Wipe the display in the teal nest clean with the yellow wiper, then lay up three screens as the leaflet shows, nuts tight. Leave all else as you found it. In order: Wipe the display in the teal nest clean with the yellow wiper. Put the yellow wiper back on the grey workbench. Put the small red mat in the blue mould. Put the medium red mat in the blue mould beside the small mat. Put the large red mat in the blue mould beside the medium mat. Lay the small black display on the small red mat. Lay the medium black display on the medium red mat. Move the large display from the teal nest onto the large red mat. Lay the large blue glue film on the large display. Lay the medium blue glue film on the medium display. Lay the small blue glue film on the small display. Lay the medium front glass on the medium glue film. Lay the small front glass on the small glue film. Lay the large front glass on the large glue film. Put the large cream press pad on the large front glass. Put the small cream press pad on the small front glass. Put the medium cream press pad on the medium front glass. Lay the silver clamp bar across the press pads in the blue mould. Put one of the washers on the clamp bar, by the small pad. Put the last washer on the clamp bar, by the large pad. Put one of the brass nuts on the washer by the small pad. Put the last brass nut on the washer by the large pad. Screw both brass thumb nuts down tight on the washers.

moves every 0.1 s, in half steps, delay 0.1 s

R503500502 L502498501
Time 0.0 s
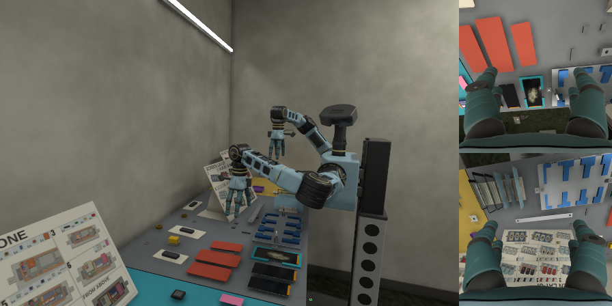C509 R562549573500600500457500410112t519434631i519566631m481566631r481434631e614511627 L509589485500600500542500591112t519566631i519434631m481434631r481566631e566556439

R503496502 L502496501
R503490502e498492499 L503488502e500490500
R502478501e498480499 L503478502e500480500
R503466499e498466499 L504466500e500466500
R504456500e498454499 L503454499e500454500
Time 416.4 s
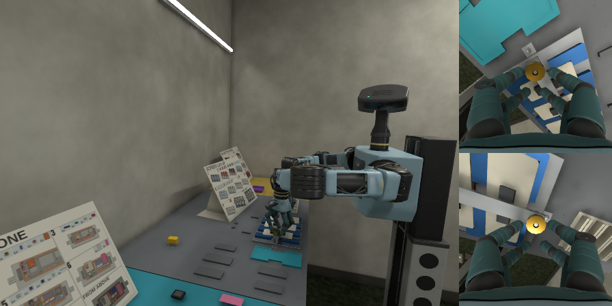C509 R576613560500600500468500595036t518474631i519526631m481521630r481479630e636561608 L551614494500600500415500552037t519527631i519473631m481479630r481521630e554544418

R487498518500348500500r500495501 L476498505500348500500m500496501r500504501
R485498514500350500500 L475500499500348500500
R481498509500348500500 L476500493500348500500m500498500r500502500
R478498506500350500500 L479500488500350500500e501498494
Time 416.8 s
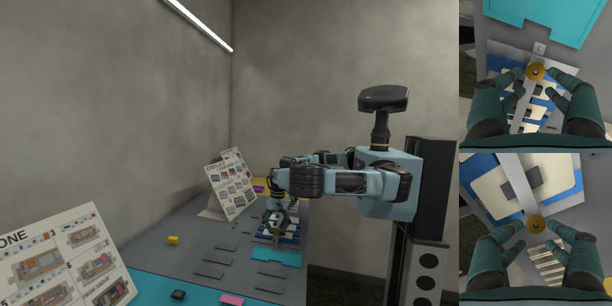C509 R574613563500600500413500549036t518474631i519526631m481525631r481475631e636560608 L548614494500600500402500481036t519526631i519474631m481475631r481525631e553544419

R477498500499348502500 L482498483500350500500
R479498497499350502500e479496492 L486498480500350500500
R480500491499348502500e476490493 L490498478500350500500
R480500486502350501500e475492492 L494500475500348500500
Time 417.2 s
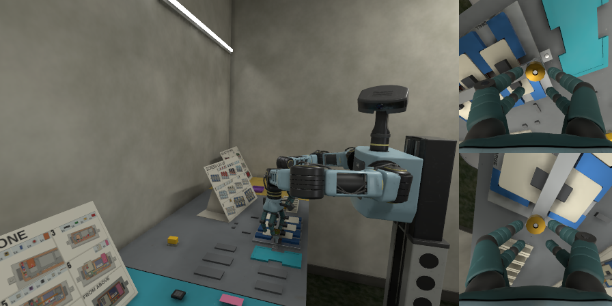C509 R570613563500600499406500467036t518474631i519526631m481525631r481474631e633559607 L545614492500600500449500414036t519526631i519474631m481474631r481526631e554543417

R485500482502348501500 L499500474500348500500
R487498478502350501500 L504498474500350500500
R493498477500350500500 L510498476500350500500
R495498476500350500500 L513498478500350500500e505498484
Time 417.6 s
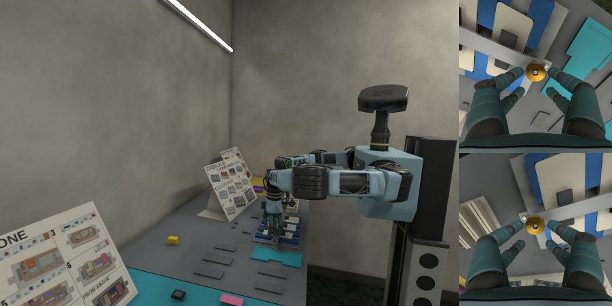C509 R568613561500600500462500408036t518474631i519526631m481525631r481474631e629559606 L544614488500600500530500405036t519526631i519474631m481474631r481526631e555544413

R503498476500348500500 L518500481500348500500e505496484
R507498476500348500500 L521500484500348500500e503498490
R513500478500348500500 L525500489500348500500e502500492
R517500480500350500500 L527500493500350500500e501500498
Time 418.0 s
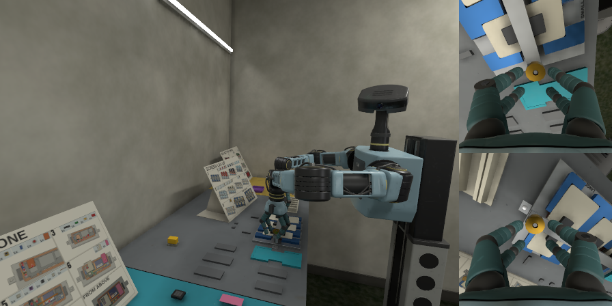C509 R568613556500600500553500415036t518474631i519526631m481525631r481474631e627559605 L547614485499600500595501469036t519526631i519474631m481474631r481526631e555543410

R519500483500350500500 L526500499500350500500e500496500
R522498487500350500500 L526498504501350498500
R525498494500350500500 L523498509501348498500
R525498496500352500500t500506500i500494500m500495500r500505500e514488508 L522498513500352500500t500494500i500505500m500505500r500495500
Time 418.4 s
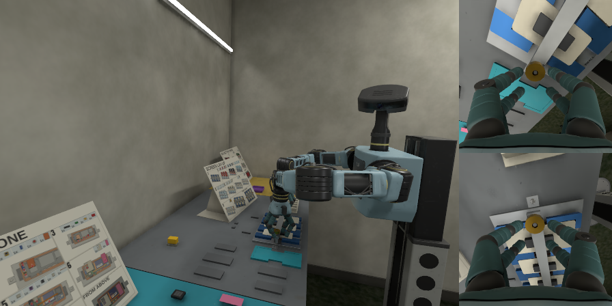C509 R571613554500600500598500482036t518474631i519526631m481525631r481474631e628558605 L551614486500600500587500550036t519526631i519474631m481474631r481526631e555543410

R523500500500372500500t500501500i500497499m500498500r500502500 L517500515500372500500t500498500i500502500m500502500r500498500
R518500501500398500500t500505499i500492498m500493499r500508499 L513500513500400500500t500495499i500508499m500508499r500493499
R511500502500436500500t500505500i500495500m500496500r500504500 L507500509500436500500t500495500i500504500m500504500r500496500
R506498501t500504501r500504501 Li500504500m500504500r500496500
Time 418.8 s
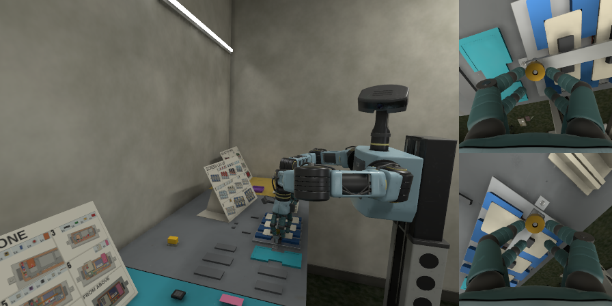C509 R574614554500600500590500543025t519479631i519521630m481520630r481480630e630557606 L553614488500600500542500591026t519520631i519479631m481480630r481521630e555544412

Rt500498501i500502501m500497501r500503501 Lt500501501i500499501m500504501r500497501
Rt500502499i500498499m500499500r500501499 Lt500502500i500499500r500496501
Rt500506498i500493498m500495499r500506498 Lt500496499i500505499m500503499r500497499
Rt500509497i500487496m500490496r500510496 Lt500491498i500511497m500507497r500492497
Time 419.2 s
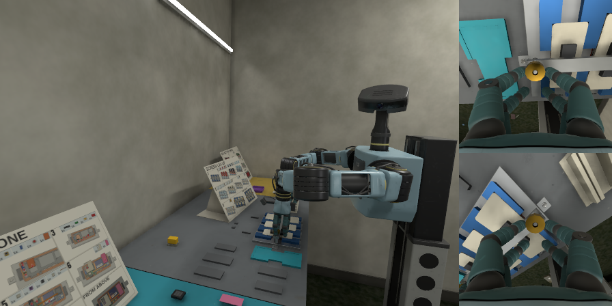C509 R574613555500600500588500548026t519479631i519521631m481518631r481482631e630557606 L553614488500600500537500593027t519521631i519478631m481483631r481517631e555544413

R498498496500526500500t500509497i500487496m500490496r500510496 L500498496500526500500t500489496i500515495m500511495r500489495
R491498495500572500500t500510497i500486496m500492497r500508497 L495498488500572500500e502496492
R484498495500614500500 L490498482500616500500t500490497i500515495m500506498e504496486
R479498497500642500500r500502500 L483498481500642500500e505492484
